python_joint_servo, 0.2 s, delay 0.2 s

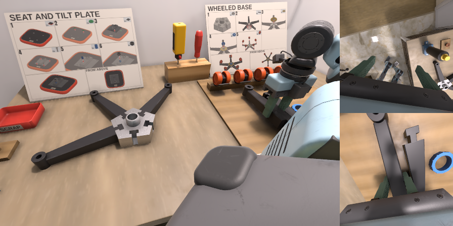R joints -49 50 101 128 97 -104 37, 191 -561 44, 0 1 -100, -63 -78 -1, 36. L joints 160 42 -89 86 -64 115 -105, 502 264 275, 0 0 -100, 44 -90 1, 110. Torso joints 272. Base. Head -52 40. Camera 206 -67 361, 47 -60 -65, -79 -62 0
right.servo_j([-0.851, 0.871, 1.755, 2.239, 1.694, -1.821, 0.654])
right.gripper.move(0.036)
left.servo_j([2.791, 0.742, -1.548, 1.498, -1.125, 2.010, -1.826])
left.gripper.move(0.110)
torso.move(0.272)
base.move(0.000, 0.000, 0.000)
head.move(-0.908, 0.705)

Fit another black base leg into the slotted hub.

right.servo_j([-0.824, 1.008, 1.861, 2.315, 1.809, -1.913, 0.495])
right.gripper.move(0.027)
